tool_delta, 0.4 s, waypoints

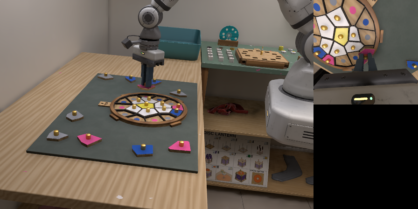R -10 378 1077, 0 100 0, -67 0 74, 11. Camera 447, 3 39 92, 100 -7 0

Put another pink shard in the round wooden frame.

R495502522499499492489
